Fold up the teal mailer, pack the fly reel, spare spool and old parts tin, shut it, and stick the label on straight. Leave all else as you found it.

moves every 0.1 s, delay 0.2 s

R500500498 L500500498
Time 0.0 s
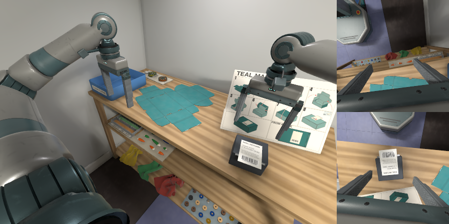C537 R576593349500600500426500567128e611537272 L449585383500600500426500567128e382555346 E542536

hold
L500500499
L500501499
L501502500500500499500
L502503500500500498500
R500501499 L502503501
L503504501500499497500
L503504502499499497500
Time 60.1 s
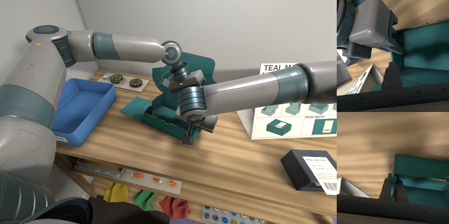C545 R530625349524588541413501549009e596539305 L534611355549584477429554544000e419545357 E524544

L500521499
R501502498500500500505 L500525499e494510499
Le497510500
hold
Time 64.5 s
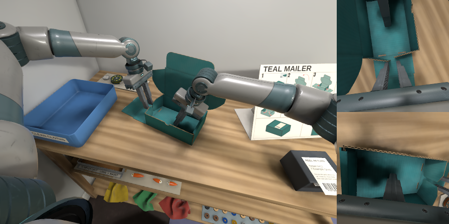C545 R508632364470594517419466548000e601563304 L479623381522597488450501414024e395538346 E524544

L527500484500500500534
L520500488
L514501492500500500529
L509501494
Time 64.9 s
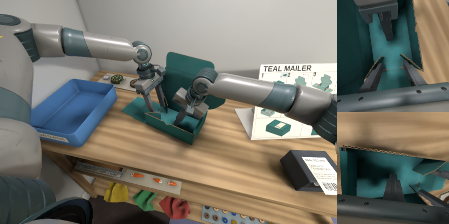C545 R508632364470594517419465548000e601563304 L490624374522597488450501414084e403536350 E524544

L506500496
hold
hold
hold
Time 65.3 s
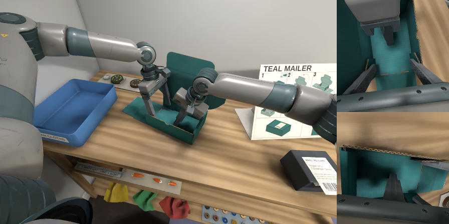C545 R509632364470594517419466548000e602563304 L493624373521597489450501414107e404535351 E524544

L503499498499500499490
L503493498499500499490
L501484499500501499460
L494464503501504500490
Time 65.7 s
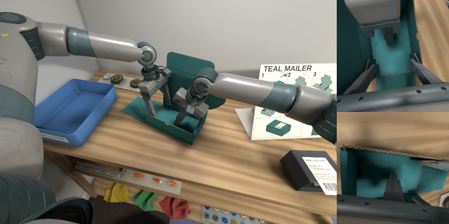C545 R508632364470594517419465548000e602563304 L493624373522597488450501414097e404535351 E524544

L486449507502510500490e483483488
L474450513503521502460
L465463518505532503460
L459481521507540504482
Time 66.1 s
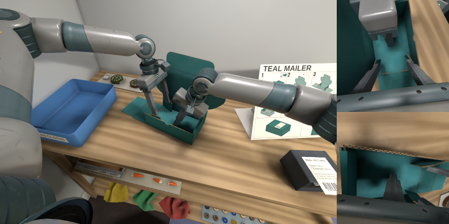C545 R508632364470594517419465548000e601563304 L491613374521597488445502416057e401530348 E524544

L457493523508544504484
L457500523509545504500e484508493
L457503524509545504493e485506493
L458503524509546504500
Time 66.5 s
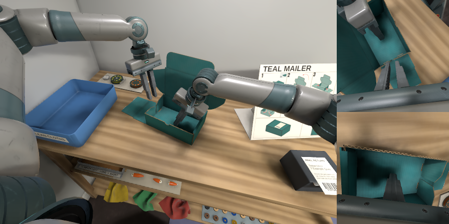C545 R508632364470594517419465548000e602563304 L479606381513598488416505446016e398531346 E524544

L458503525509546504491
L458505524508546505500
L458508525507546506500
L459513525506545508500
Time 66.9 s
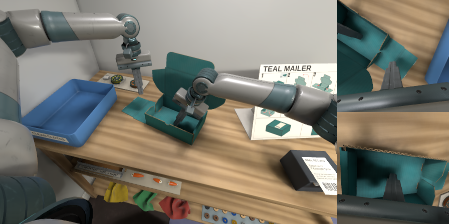C545 R508632364470594517419465548000e602563304 L465607389505600494400505492000e393532344 E524544

L461519525505545509500e493510498
L463527525503545512500
L466531524501542513500
L476525517500531511500
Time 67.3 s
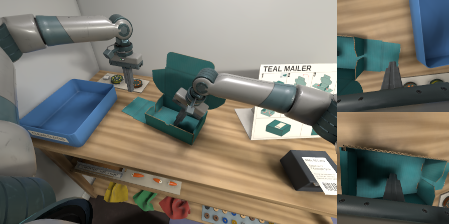C545 R508632364470594517419465548000e602563304 L453611397496600500408496539000e391535344 E524544

L486515510500518507500
hold
hold
hold
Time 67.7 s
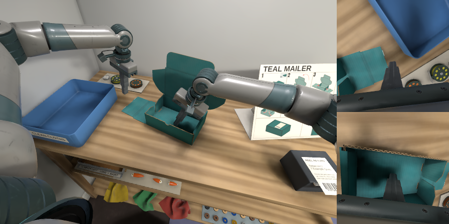C545 R508632364470594517419465548000e602563304 L445618402486599503426488567000e393537345 E524544

hold
L503519499
L504536498
L504543497
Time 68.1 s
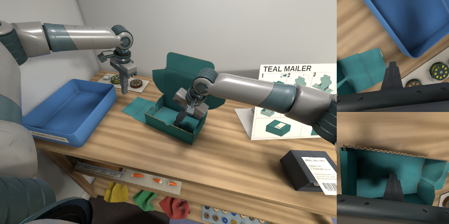C545 R508632364470594517419465547000e602563304 L445619402485599503427487567000e393537345 E524544

L503538497e501516503
L503526498
L504517497
L509510494
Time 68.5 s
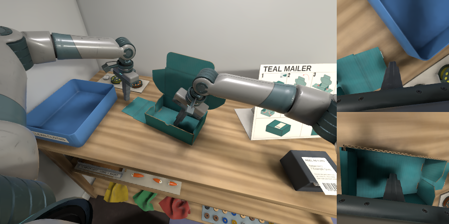C545 R508632364470594517419465548000e602563304 L446631402485599503427487567000e394542346 E524544

L513504492502500499500
L513500492509500494500
L510496493518498488500
L508495494526490479500
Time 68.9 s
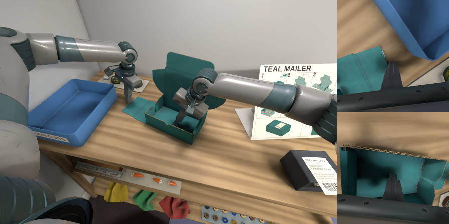C545 R509632364470594517419465548000e602563304 L448633400485599506427485567000e394542347 E524544

L508494493527482471500
L508494492516479469500
L508495493503481470500
L508495495492484472500
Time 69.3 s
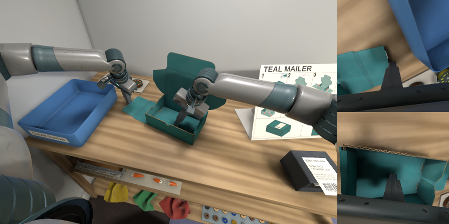C545 R509632363471594517419466547000e602563304 L449632400506595532415488551000e377547334 E524544

L508496496486487474500
L509494495478492476500
L512489494472498478500
L517482491470503483500
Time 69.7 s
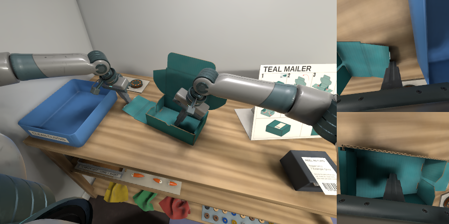C545 R509632364471594517419466548000e602563304 L450630399524593526408513538000e371550329 E524544

L522476489473505488500
L526473486477506493500
L529476483480507496500
L530481483484507495500
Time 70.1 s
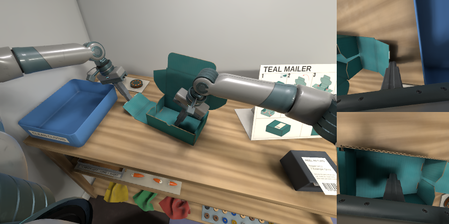C545 R510632364471594517419466548000e602563304 L454624396540591495414540531000e376549334 E524544

L531485482487508493500
L533490481491510490500
L534494481495512487500
L519502489499512489500
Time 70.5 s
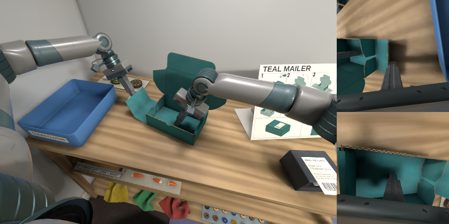C545 R509632364471594517419466548000e602563304 L462619391544587477419550531000e382549339 E524544

L498512499503510494500
L485526506507507503500
L483538507509504511500e502504501
L491541503510502517500
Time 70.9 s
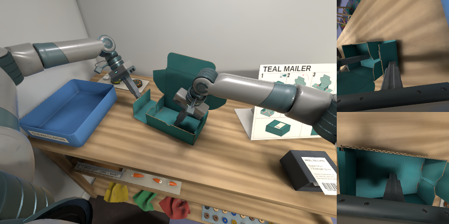C545 R509632364471594517419466548000e602563304 L465621390548583473427555540000e383552340 E524544

L499536499511501519500
L508524496509500515500
L513512492
L515499492501500501500
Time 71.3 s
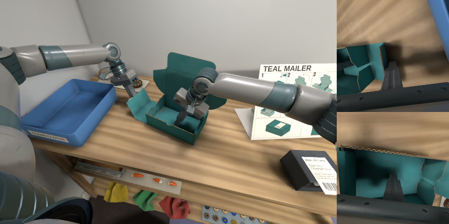C545 R509632364471594517419466548000e601563304 L463632390532593481420537547000e386551342 E524544

L515491491497500495500
L514483492494500489500
L516478491492500485500
L520478488491500483500
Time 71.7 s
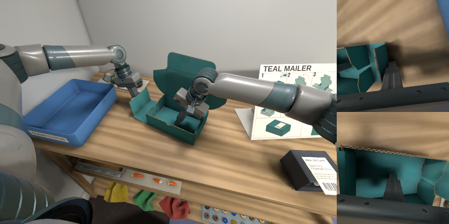C545 R509632363471594517419467548000e602563304 L467630389534592481420538546000e386550342 E524544

L525479485490500483500
L527483484491500484500
L524485487492500486500
L516488491494500489500e498506499
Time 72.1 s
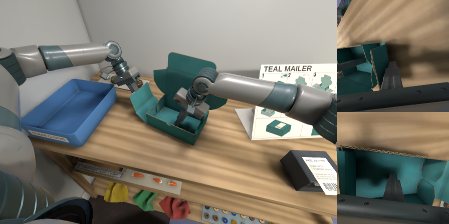C545 R509632364471594517419466548000e602563304 L473623385548583473428555542000e385552341 E524544

hold
hold
hold
hold
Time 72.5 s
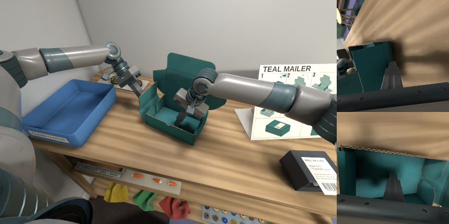C545 R509633364471594517419466548000e602563304 L476621383555577469433564539000e384554341 E524544

L503495498499500497512
L505491497497500495530
L504486498496500494500
L502483499496500494521
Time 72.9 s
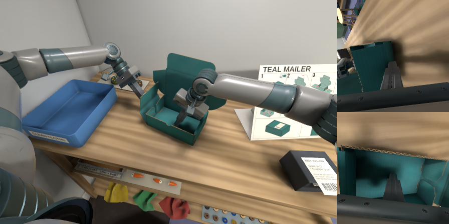C545 R509633364471594517419466548000e602563304 L477620383557576468434565538014e384554341 E524544

L500482499
L501482499499500497505
L507486495
L514490492
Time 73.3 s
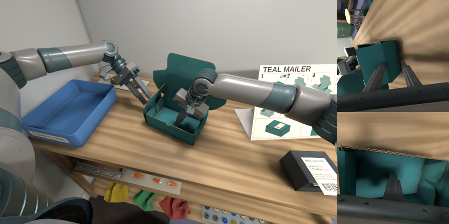C545 R509633364471594517419466548000e602563304 L477615383561572466438570536055e384554341 E524544

L520498488500500501500
L523505486501500502500
Re490506504 L523511487502500503500e507499505
L520515488503500505500
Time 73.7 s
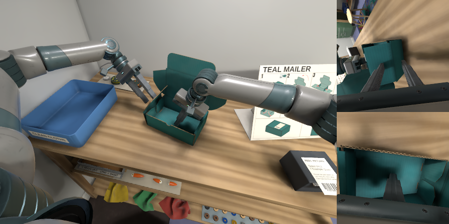C545 R509633364471594517419466548000e602563304 L482612380561572466438570536055e384553341 E524544

L516515491505500509500
L512513492508500514497
L508512495510501519500
L505512496512500521493
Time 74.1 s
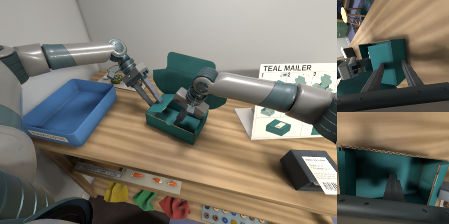C545 R509632364471594517419466548000e602562304 L487615377557576468434565538055e386551342 E524544

L503513498515500521500
L501514499518499519497
L500514499521499516500
L499514499522498513500
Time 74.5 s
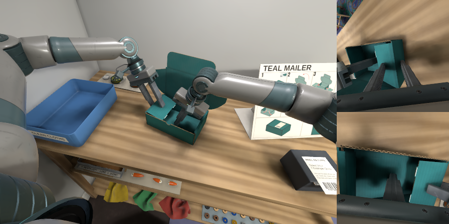C545 R509632364471594517419466548000e601562304 L488618376539590479423544546045e391546345 E524544

L500513498521498509500e496492497
L500511498518498506500e496495497
L500511498515498504500
L500511499514498504497
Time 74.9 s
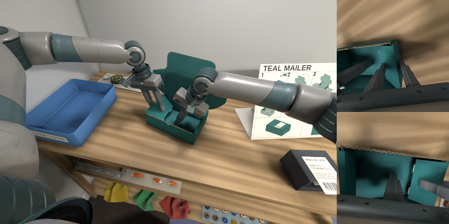C545 R509632364471594517419466548000e601562304 L488622376526596504417520552045e394541346 E524544

L499512499517498503500
L498512500521497502495
L496511500523496500500
L496508500522497498490
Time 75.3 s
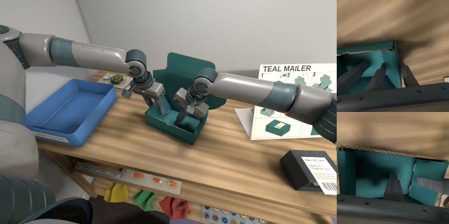C545 R509632364471594517419466548000e601562304 L488625376523596518415510552038e394541346 E524544

L495502501517498498500
L496499501509499498490
L495496502504499499487
L494494503501500500490
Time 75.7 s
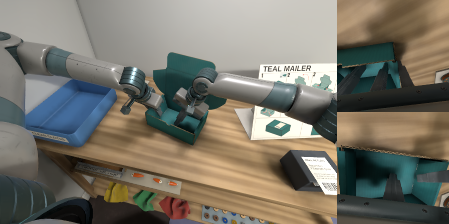C545 R509632364471594517419466548000e601562304 L486627376523588541413500550025e391545345 E524544

L495494502501500501490
L497494502500500501491
hold
hold
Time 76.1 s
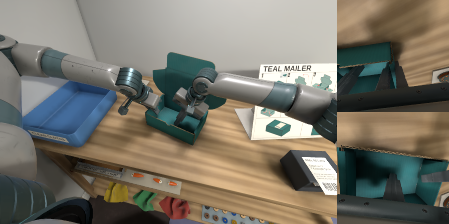C545 R509632364471594517419466548000e601562304 L484626377524588541413500550009e389544343 E524544

hold
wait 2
R500495499 L501499499501500500497
R500479499
R502457502501500502500
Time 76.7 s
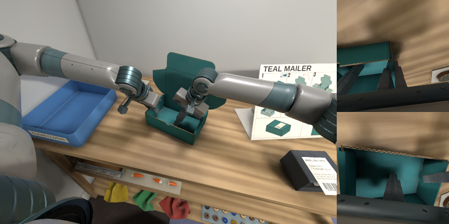C545 R509632364471594517419466548000e602562304 L484625377523588541413500550009e389544343 E524544

R504436506503499504500 L500500498
R501429512504499506500
R492432519506499507500
R473453529507499509500e472485512
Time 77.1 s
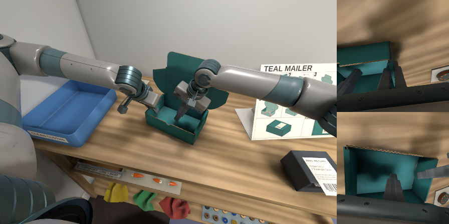C545 R509619365469593518420464547000e604555303 L484625377523588542413500550009e389544343 E524544

R454476536509500509500 Le492500495
R444498540510500509500
R444511538510500508500
R460513527507500506500
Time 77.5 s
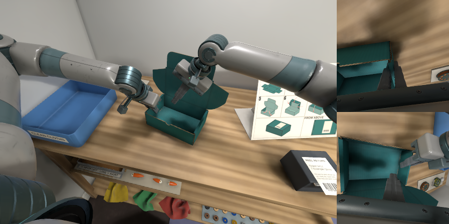C545 R501605374461589524423454543000e596552306 L484625377523588541413500550009e389543343 E524544

R477510514
hold
hold
hold
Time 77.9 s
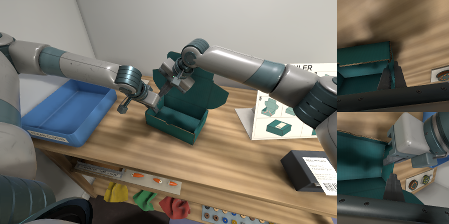C545 R489608382455584530426446540000e588556308 L484625377524588541413500550009e389543343 E524544

hold
hold
hold
R501508499 L501502499
R501515499 L501503499
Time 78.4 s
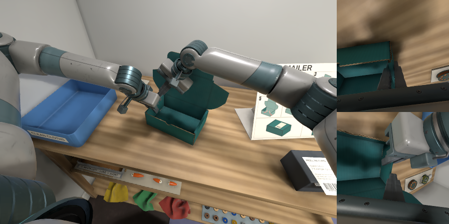C545 R488608382455584531426446540000e588557309 L484625377523588541413500550009e389543343 E524544

R501520499 L501505499
R500519498 L501506499
R500517498
R500516498
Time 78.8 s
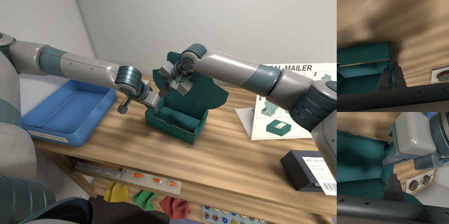C545 R488612383455584531426446540000e588560309 L484625377523588541413500550009e389543343 E524544

R500519498500500500500 L501506499500500500500
R500521499 L501505499500500500505
R500522499e485507504
hold
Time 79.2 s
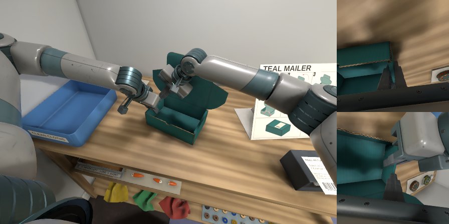C545 R488613383454583532427444539000e589562309 L484626378523588542413499550009e389544344 E524544

hold
hold
hold
L501503499
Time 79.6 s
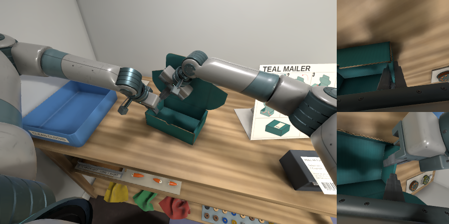C545 R488614384452582532428443539000e589562309 L484626378524588542413500550009e389544344 E524544

R501520498
hold
hold
hold
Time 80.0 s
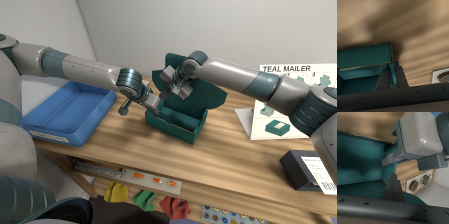C545 R488614384452582532428442539000e590562309 L484627377523588541413500550014e389544344 E524544

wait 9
L500502501
hold
hold
hold
hold
R501502498
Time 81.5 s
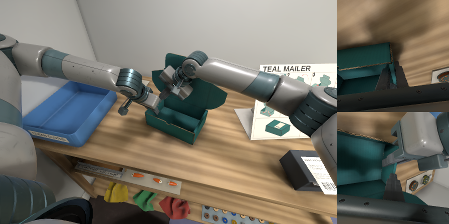C545 R488614384452582532428442539000e590562309 L484627378523588542413500550014e389544344 E524544

R502484497498500496510 L500501500500500500524
R510467492496504497507
R519453484494508498508 L500497499499500501500
R534459472491514499500e518467494 L501480497495500503500e493500496
R545475464488518500507e527475490 L502462497490500506500e502476498
